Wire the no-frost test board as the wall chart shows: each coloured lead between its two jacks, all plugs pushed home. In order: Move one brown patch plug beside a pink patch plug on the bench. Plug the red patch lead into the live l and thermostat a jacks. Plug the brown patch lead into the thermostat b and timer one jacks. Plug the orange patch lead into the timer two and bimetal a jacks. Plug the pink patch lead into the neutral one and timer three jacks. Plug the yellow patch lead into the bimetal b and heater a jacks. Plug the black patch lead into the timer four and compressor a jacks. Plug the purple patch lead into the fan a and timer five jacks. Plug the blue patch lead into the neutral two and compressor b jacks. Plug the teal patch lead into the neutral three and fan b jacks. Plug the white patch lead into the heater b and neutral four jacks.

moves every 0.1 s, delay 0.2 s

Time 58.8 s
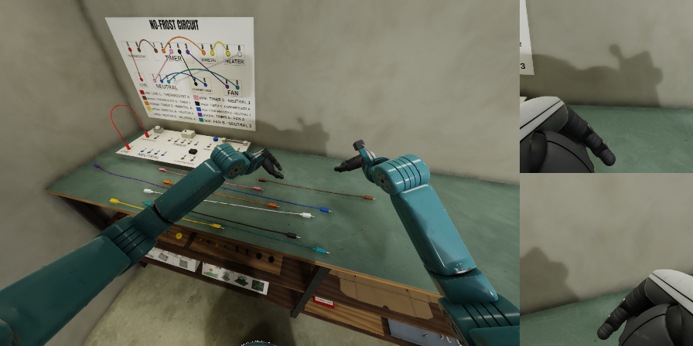C541 R568589362455571555577500563014t515527625i515567626m506544574e595594263 L517596364571571501502500400014t516474625i516433625m506456574e430586294

hold
R506500494496498494500 L496500499501501507500
R513500488492495488500 L493499498502502514500
R516499485490494484500 L491499497502502518500
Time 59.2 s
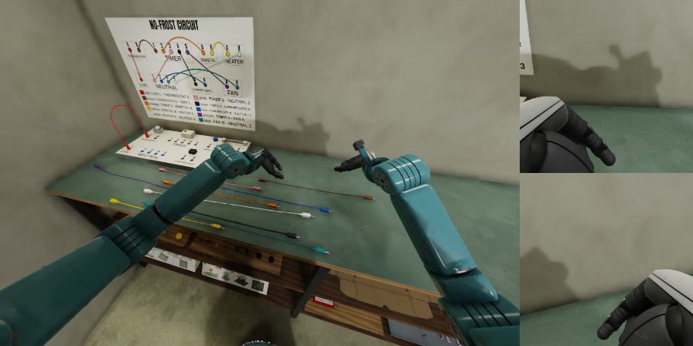C541 R568589362455571554577500564014t515527625i515567626m506544574e595594263 L517596364570571501502500400014t516474625i516433625m506456574e430586294

R515500485490494484500 L491500497502503519500
R514501486490494484500 L491500497502503519500
R514502487490494485500 L492501497502503518500
R513504487490494485500 L493502497502503518500
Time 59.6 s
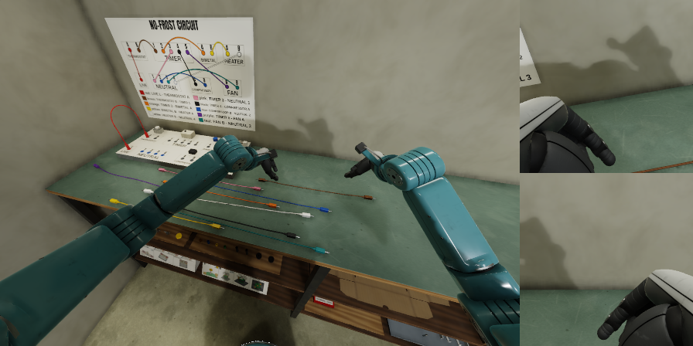C541 R575590356469586541571492570014t515527625i515567626m506544574e601590263 L512597363550587501498503400014t516474625i516433625m506456574e430581298

R513504487490494484500 L493502498502503518500
R512505488490494484500 L493503498503502518500
R511505488490494485500 L493504497503502518500
R511507488490494485500 L494505497502502518500
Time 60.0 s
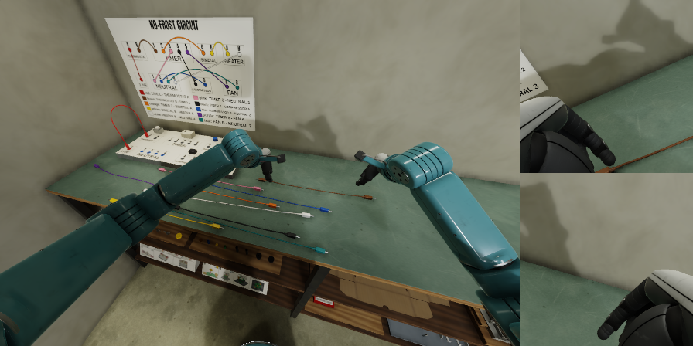C541 R581591350487596526562488577014t515527625i515567626m506544574e606585264 L508598362526596503493505400014t516474625i516433625m506456574e432576302

R511508489490494484500 L494505498502503518500
R511509490490494484500 L495506498502503518500e510487507
R509510490490494485500 L495506498502503518500
R509510490490494485500 L495507497502502518500
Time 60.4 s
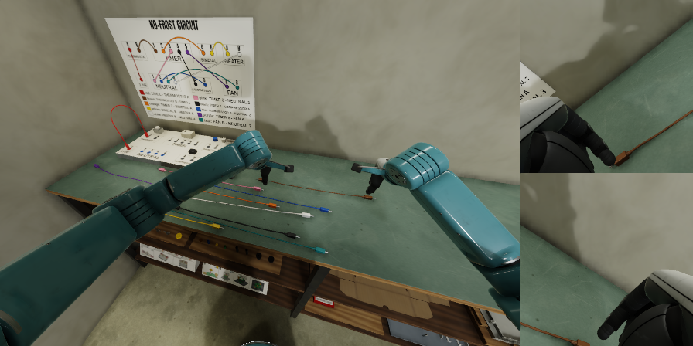C541 R587595344507599512552486584014t515527625i515567626m506544574e609581264 L505600361501600506487506401014t516474625i516433625m506456574e435572304

R508511491490494484500 L496508497502502518500
R508513491490495484500 L496509498503503519500
R507514492490495484500e502495502 L497510498502503518500
R506514493490494485500 L496510498502502518500
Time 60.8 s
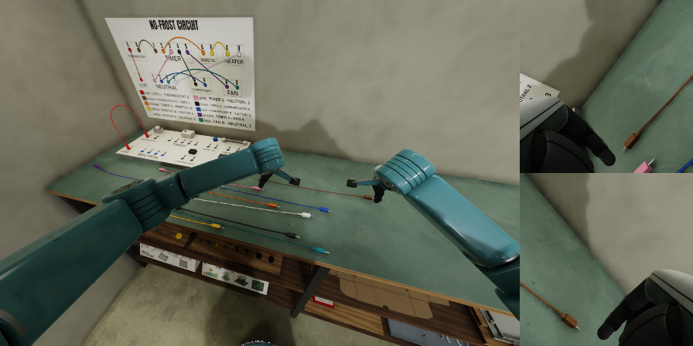C541 R591599340529596499542488590014t515527625i515567626m506544574e611579264 L502603360476597509483505402014t516474625i516433625m506456574e440568306

R506515493490494485500 L497510498502502518500
R505516494490494485500 L498512498502503518500
R503517495490494484500 L499513499503503518500
R502518496490494484500 L499513499503503518500
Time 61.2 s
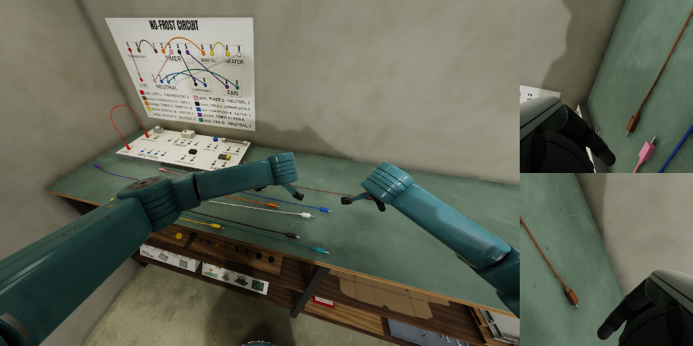C541 R595605336550586489532493594014t515527625i515567626m506544574e611578265 L500607359452587514478503402014t516474625i516433625m506456574e447567306

R502517496491495486500 L499512499502502517500
R501511498494496491500 L499507499501501511500
R501504499
hold
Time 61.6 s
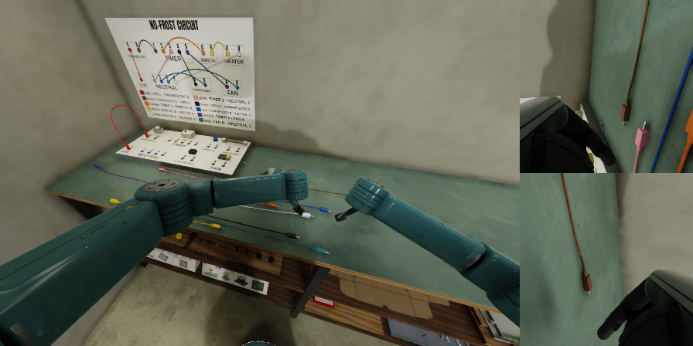C541 R596611334568572484524500597014t515527625i515567626m506544574e609579267 L498612359433572518474500403014t516474625i516433625m506456574e454567305

R500500500 L500500500
hold
B504499500
B516497501
B532495501
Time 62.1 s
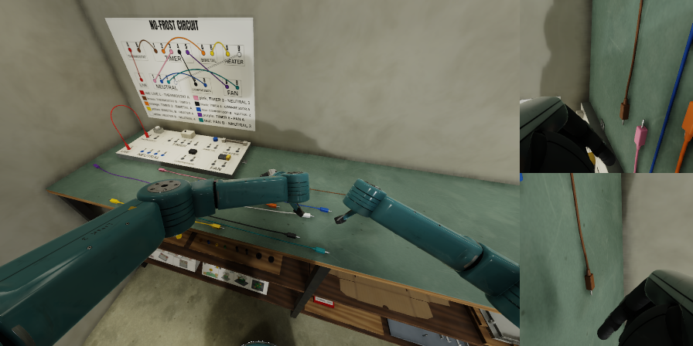C541 R597612334569571484523500597014t515527625i515567626m506544574e609579267 L498612359432571518474500403014t516474625i516433625m506456574e456567305

B544492501
B549491501
B546492502
B536494501
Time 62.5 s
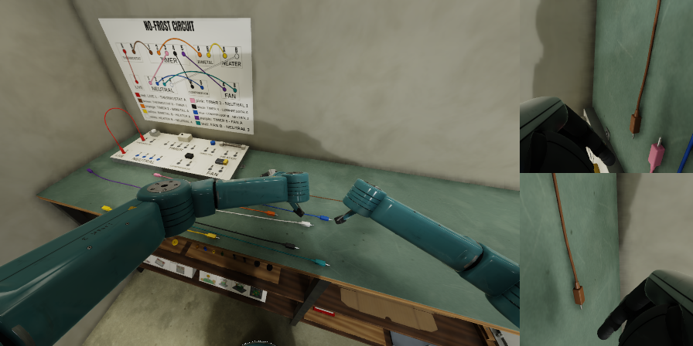C541 R597612334569571484523500597014t515527625i515567626m506544574e609579267 L498612359432571519474500403014t516474625i516433625m506456574e456567305

B520496501
hold
hold
hold
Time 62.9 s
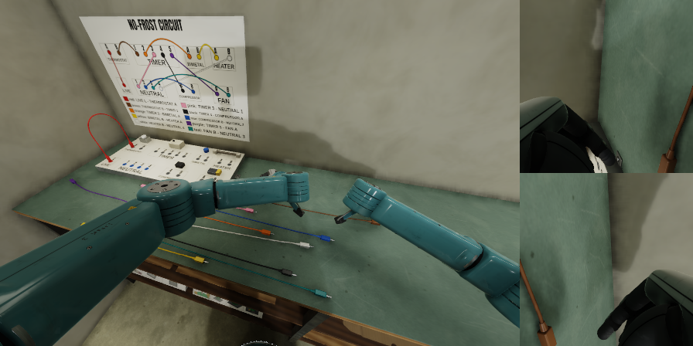C541 R596612334569571483523501597014t515527625i515567626m506544574e609579266 L498612358432571518474500403014t516474625i516433625m506456574e455567303

hold
hold
hold
hold
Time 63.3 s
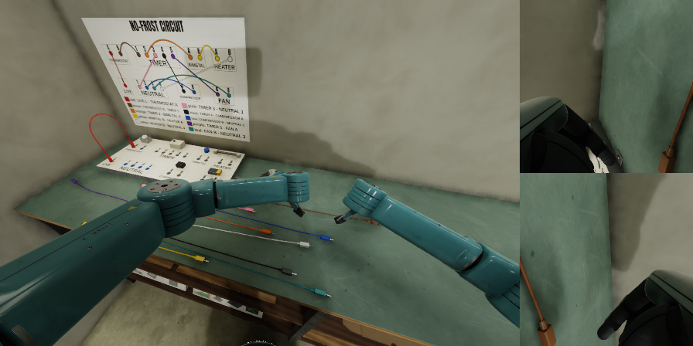C541 R596612334569571484523500597014t515527625i515567626m506544574e609579267 L498612359432571518474500403014t516474625i516433625m506456574e456567304

Le500506498
Le501516493
Le503523488
Le505525485
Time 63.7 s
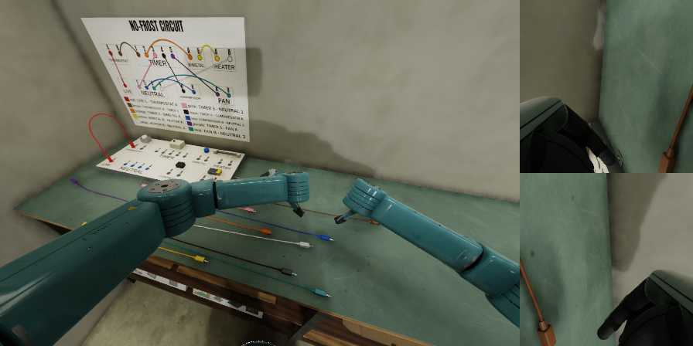C541 R596612334569571484523500597014t515527625i515567626m506544574e609579267 L498612359432571518474500403014t516474625i516433625m506456574e456568304

L500500500e507525484
Le508524484
Le510522483
Le510518484
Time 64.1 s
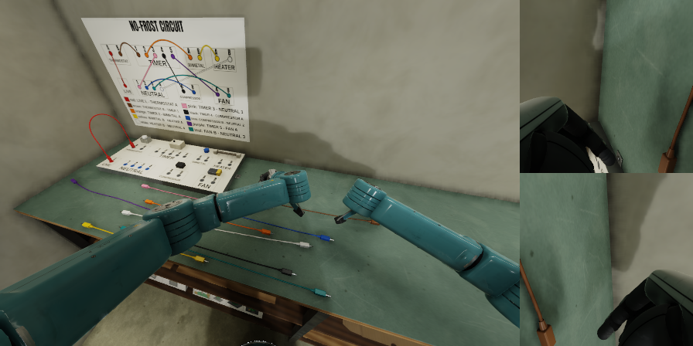C541 R597612335569571484523500597014t515527625i515567626m506544574e609579267 L498612359432571518474500403014t516474625i516433625m506456574e457578299

hold
hold
hold
R501513500t499501500i500498500 L499513500500499500500t499498500i499502500e498499500
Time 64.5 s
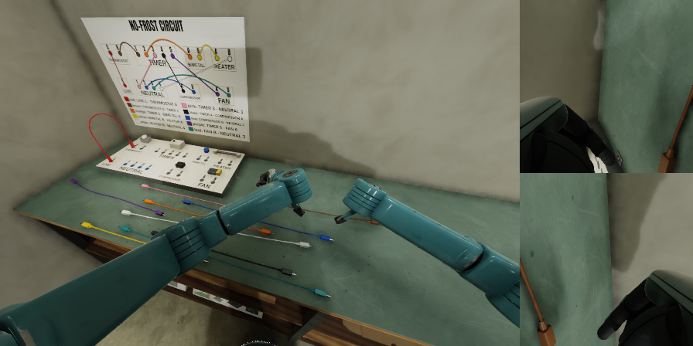C541 R596611334569571484523500597014t515527625i515567626m506544574e609579267 L498612359432571518474500403014t516474625i516433625m506456574e461584293

R503525500500499500500t499502500i500497500 L498525500t500496499i500502500e497498502
R503530500t500505499i501495499 L498529501500498500500t500491498i501507499m500500498e497498503
R502526500t500502500i500499500 L499525501t500498500i500501500m500500501e499498503
R500521500 L499521500t500496499i500505499m500500499e499497502
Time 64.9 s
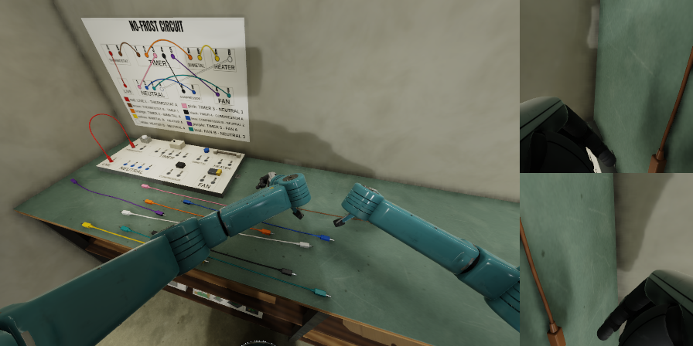C541 R597617335569571484522501597012t515528624i515566626m506544574e608581266 L498617359431571517475500403012t515472625i515434625m506456574e460584293

R500516500 L499517500t499503501i499499501m500500501e499497502
R500510500 L500510500e500498502
Lt500503501m500500501
Li500498500
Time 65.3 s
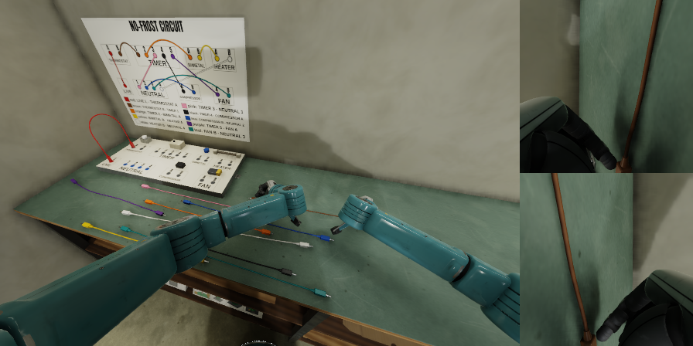C541 R598626335569571484522500598010t515530624i515564626m506544574e607583264 L497626359431571517476500403005t515468624i516438625m506456573e460583294

Rt501503500i501496500 L500501500t501497500i501503500
Rt501505500i501494500 Lt501495500i501505500
Ri501494500 Lt501494500
R500502499500500500500t500505500i501492500 Lt500495500i500507500
R500502499t500505500i501492499 Lt500495500i501508500
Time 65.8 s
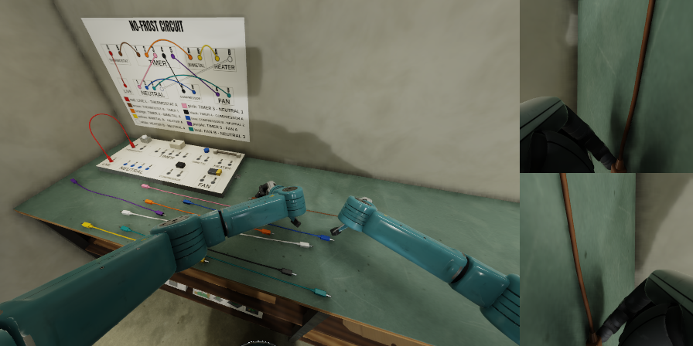C541 R598626335569571485522500598007t515531625i515563626m506544574e607584264 L498626359431571517476500403006t515468624i515438626m506456574e460583295

Rt500505500i501491499 Lt500498500i501505499
Rt500502499i501492498 Lt501494498i502508497m500500499
Rt501507497i502487496m500500498 Lt501489496i502513495m500500497
Rt502513495i503483493m500500497 Lt502485494i503517493
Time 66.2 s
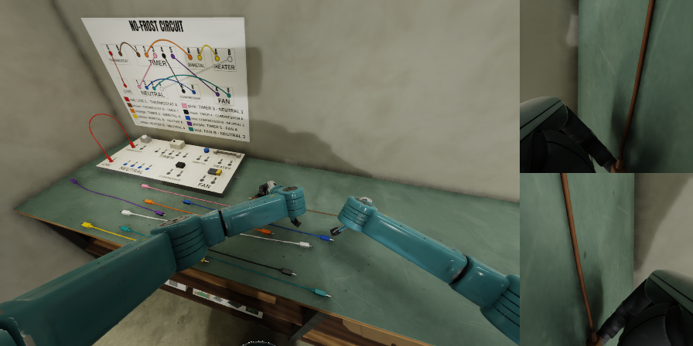C541 R598626335569570485522499598002t515535625i515560627m506544574e607584264 L498626359432571517476500403001t515465625i515441627m506456574e460583295

Rt502516494i503482493 Lm500500497
Rm500500497 Lt501486495i503517493m500500497
Rm500500497 Li503517494m500500497
Rm500500497 Lm500500497
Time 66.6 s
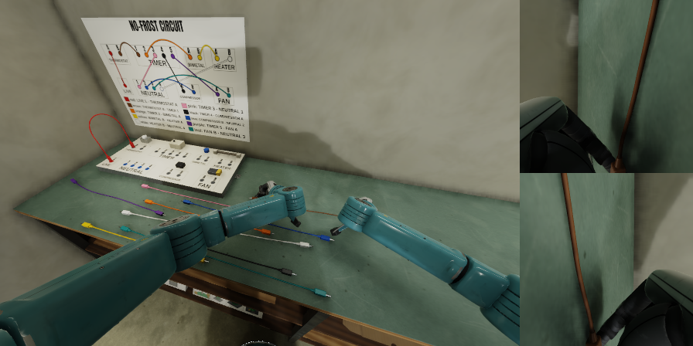C541 R598626335569570485522499598000t515536624i516557626m506544572e607584264 L498626359432571517476501403000t515463624i516442626m506456571e460583295

Rt501514496m500500497
Lt502485495m500500497
Rt502514495m500500497
R498496499501500504500 L499495500499500496500
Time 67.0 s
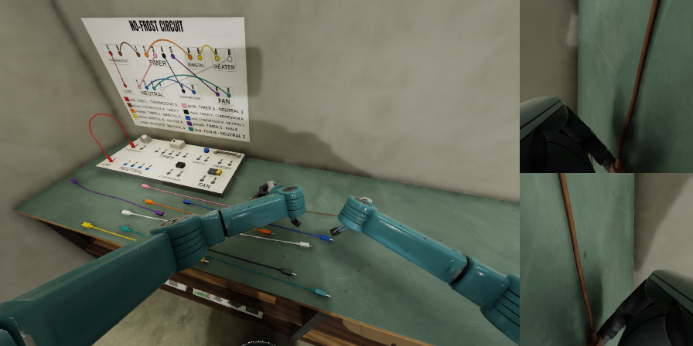C541 R598626335569570485522499598000t515536624i516557626m506544568e607584264 L498626359432571517476500403000t515463624i516442626m506456568e460583295

R496484498505500511500 L497484499500500489500m500500497e478496509
R493473498508501515500t502512496i503485495m500500497 L494474499500500484500t502488496i503514495e468494511
R490471496509501517500t501508498i502490497 L492472498500500482500t502489497i502513496e467497508
R486474496508501517500t501510497i502488496 L490474499500499482500t502487496i502514495m500499498e469501504
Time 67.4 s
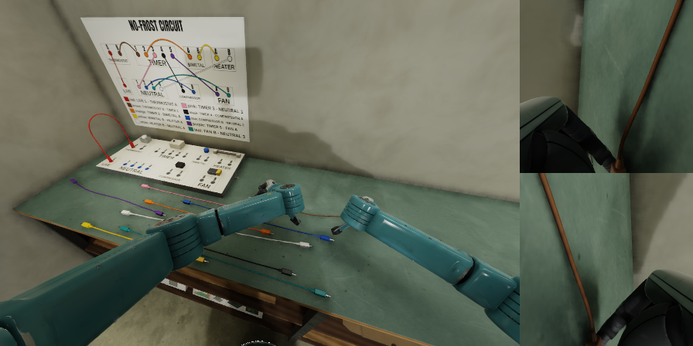C541 R596624334564575487522498598000t515536624i516557626m506544566e609583262 L497624359437575517476502403000t515463624i516442626m506456565e456582296

R483476495508502517500t501508498i501491497m500501499 L488476499500499482500t502486495i502516494m500499499
R480477495508503517500t501510497i501490496 L486477499500500483500t502485495
R477479494508504517500t501508498i501491498 L485479499499500483500
R475482493508504517500m500500501 L484482499499500483500
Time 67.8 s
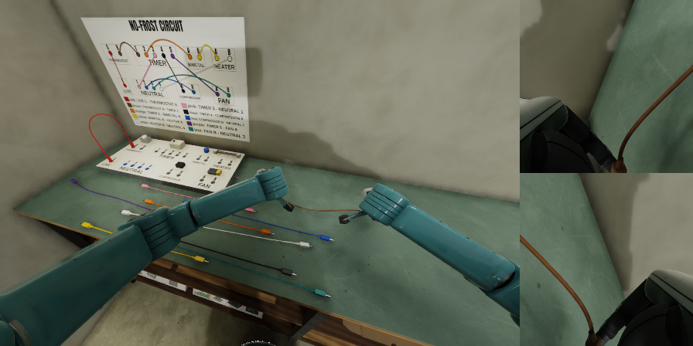C541 R590613333544590496525492597001t515535624i516557626m506545563e614580259 L494613358458589517478508403000t515464624i516442626m507455563e442582298

R472484493508504517500 L484484499498499482500
R470486492508505517500 L483485498498499483500t502487496i501514495
R468487492507505517500 L484487498498499483500t502489497i501512496
R466489493507506517500e487511503 L485489498498499483500t502493498i500508497
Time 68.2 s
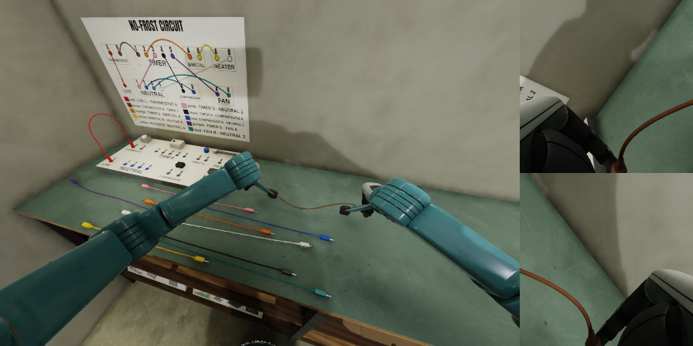C541 R579605331521598506533487594001t515535625i516557627m506545564e613582257 L489606358482597516481512403000t515464624i517442626m507455563e430584296

R465490493507507516500e484512505 L486490499497499483500m500500501
R464491493507508516500 L487491498497499483500
R464493494507508516500 L488492498497498483500
R464494495507508516500 L491494497497498483500
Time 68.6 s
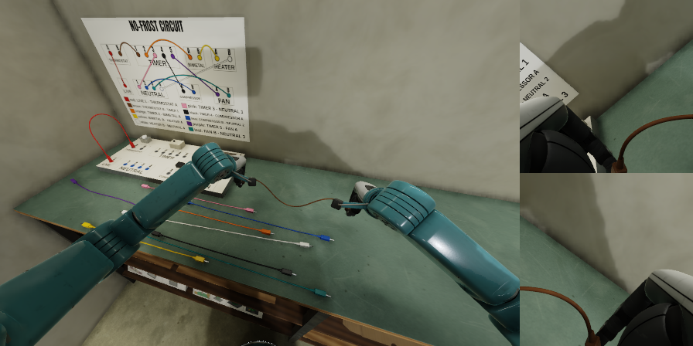C541 R564601328498599516544487589002t515535625i516557627m506545564e608587258 L483601357506599513485514402001t516464625i516442626m507455563e420587291

R464496495507509515500 L493495497496498484500
R464497495507510514500 L495497496496497484500
R464497496507511514500e469516504 L498497496496497484500e491507488
R465498498507512513500e468514503 L500498495496497484500e493507488
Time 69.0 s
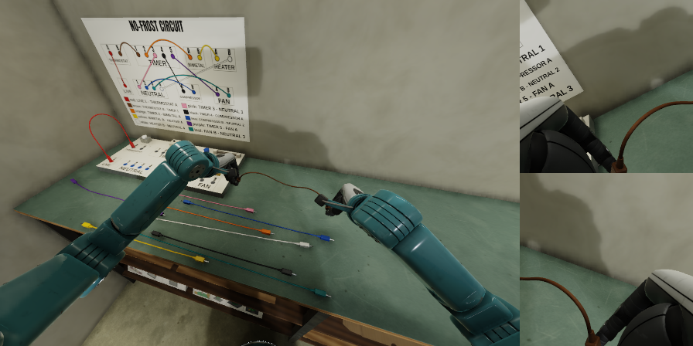C541 R548598326478594527557490582002t515535625i516557627m506545564e597595260 L480598356529595509491512401001t516464625i516442626m507455563e414589286

R467499499507512513500e467513502 L503499495496496484500e497509488
R468500500508513512500e467513500 L506500493496495484500
R470501501508513511500 L509501492496495485500
R471501503508514510500 L511501492496495485500
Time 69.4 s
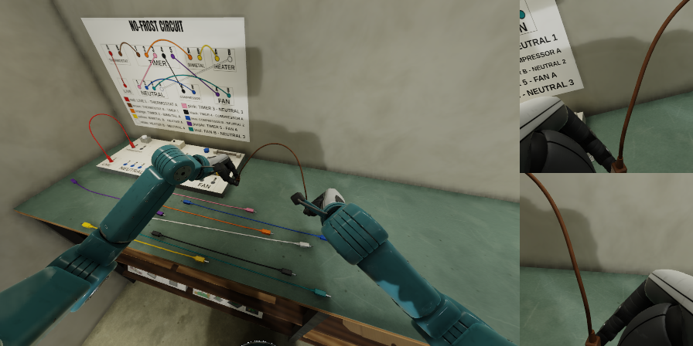C541 R534596326467585541571494570001t515535625i516557627m506545564e584601261 L481597354550587505498507400001t516464625i516442626m507455563e411593281

R473501504508514509500 L514502492496495485500
R479501504507511507500 L512501493497496488500
R490501502504506504500
hold
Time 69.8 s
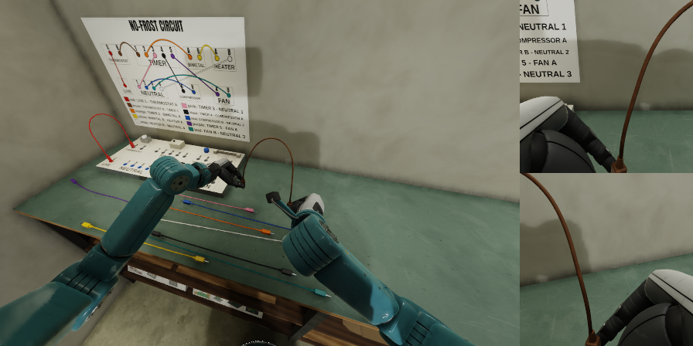C541 R521596327465574557584499554001t515535625i516557627m506545564e570605261 L486596350567574505506501400001t516464625i516442626m507455563e414598275

R500500500 Lt500492498m500500501
hold
hold
B500501500
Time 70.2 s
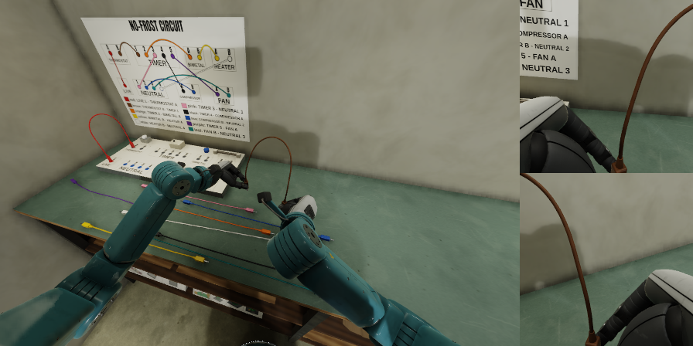C541 R519596328465571562587500549001t515535625i516557627m506545564e566606260 L488596349571571505508500400001t516464625i516442626m507455564e415600273

B501506501
L500500500 B503516502
B505527503
B508538504
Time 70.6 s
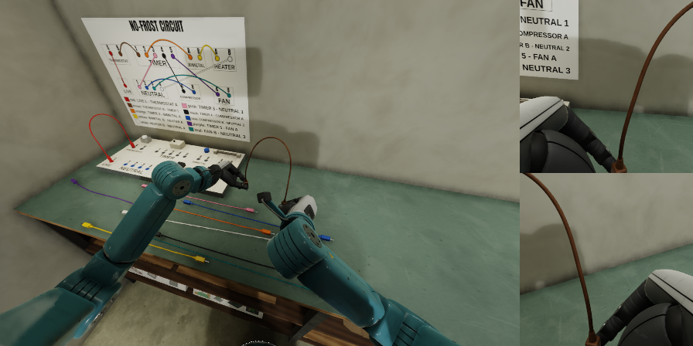C541 R519596328465570562587500549001t515535625i516557627m506545564e566606260 L487596349570571505508500400001t515464625i516442626m507455564e414600274

B510546505
B511553506
B512559507
B513563507
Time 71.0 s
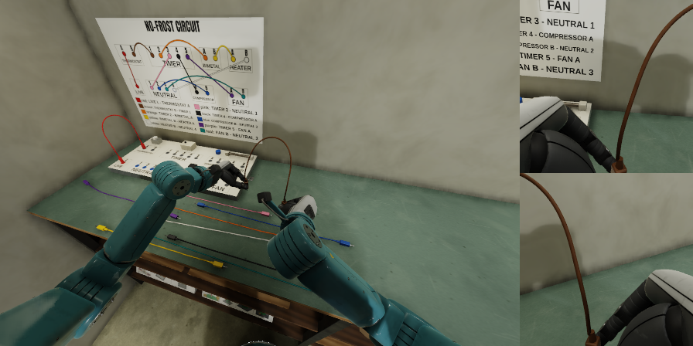C541 R519596328465570562587500549001t515535625i516557627m506545564e566606260 L488596349570571505508500400001t515464625i516442626m507455564e415600274

B513565507
B513565508
B513563508
B512559507
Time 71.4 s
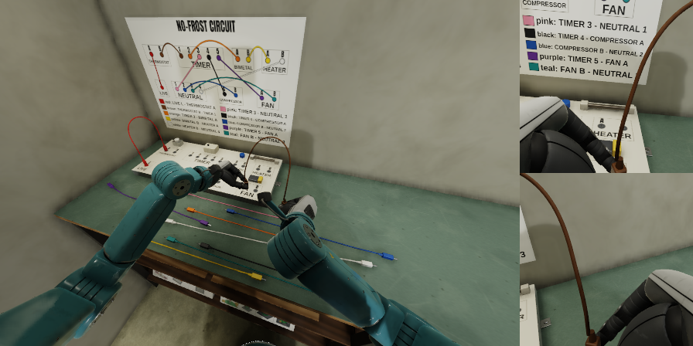C541 R519596328465571562587500549001t515535625i516557627m506545564e566606260 L488596349571571505508500400001t515464625i516442626m507455564e415600273

B511554506
B510547505
B508539504
B506530504
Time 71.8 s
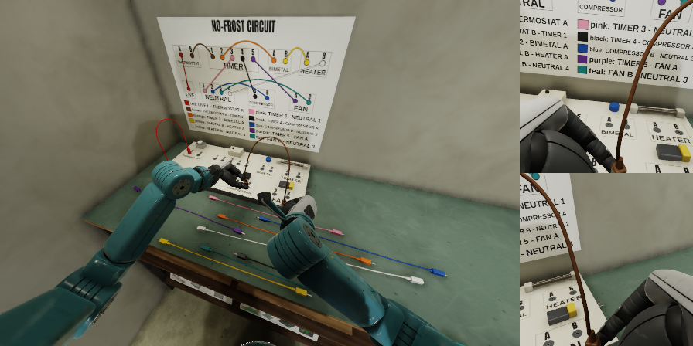C541 R519596328465571562587500549001t515535625i516557627m506545564e567606260 L488596349571571505508499400001t515464625i516442626m507455564e415600273

B504519503
B502509501
B503508507
Rt502509498 B507518522
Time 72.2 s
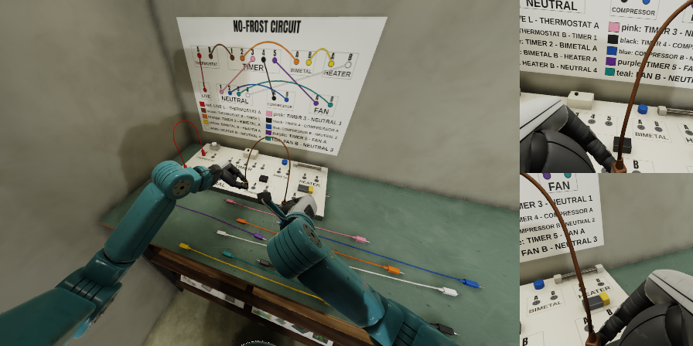C541 R519596328465571562587500549001t515535625i516557627m506545564e567606260 L488596349571570505508499400001t515464625i516442626m507455564e416600273

B512533539
B516545552
L497501501 B518552559
B518552559
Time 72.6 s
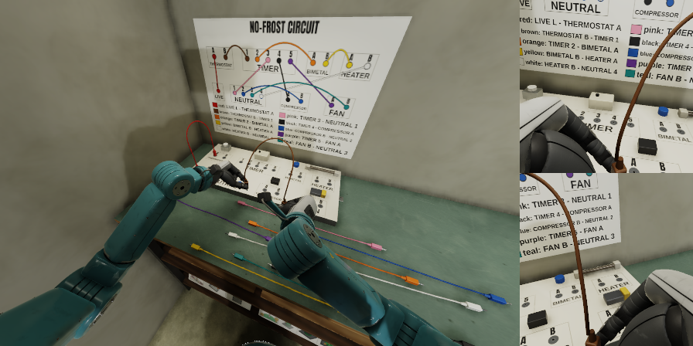C541 R518596328465570562587500549001t516535625i516557627m506545564e565606261 L487596349570571506508500400001t515464625i516442626m507455564e414600274

B516545552
B512534539
B507519523
hold
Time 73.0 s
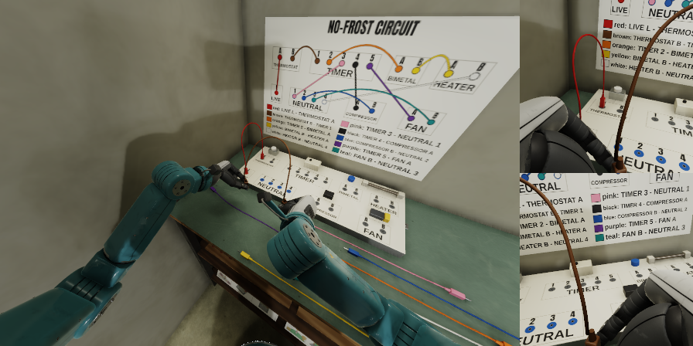C541 R519596328465571562587500549001t516535625i516557627m506545564e564606262 L488596349571571505508499400001t515464625i516442626m507455564e412600273

hold
hold
hold
hold
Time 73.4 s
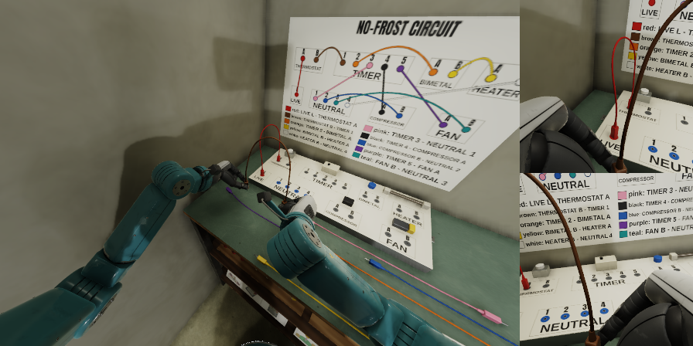C541 R519596328465571562587500549001t516535625i516557627m506545564e566606260 L488596349571571505508500400001t515464625i516442626m507455564e415600274

hold
hold
hold
Lt500491497i501508498
